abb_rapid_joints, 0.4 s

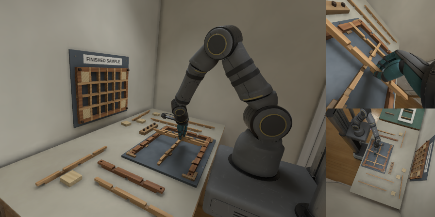R joints -13 31 -32 126 -46 30 122, 369 -204 876, 0 0 -100, -10 -99 0, 7, tips 13 30 104, 19 49 105, 6 49 105. Torso joints 582. Base. Camera 154 546 1236, 39 -88 -27, -90 -43 9
MoveAbsJ [-13.0,30.6,-32.2,125.8,-46.2,29.6,122.4], vmax, fine, tool0;
g_MoveTo 7.0;
Set_thumb [12.5,29.6,103.8];
Set_index [19.2,49.3,104.8];
Set_middle [6.0,49.1,104.5];
Set_torso [582.2];
Set_base [0.0,0.0,0.0];

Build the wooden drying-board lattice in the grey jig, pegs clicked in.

MoveAbsJ [-13.0,33.4,-32.1,125.1,-46.2,28.0,123.8], vmax, fine, tool0;
g_MoveTo 0.0;
Set_thumb [13.2,43.7,98.8];
Set_index [18.1,41.8,102.0];
Set_middle [5.2,41.5,101.0];
Set_base [-0.1,0.2,0.0];
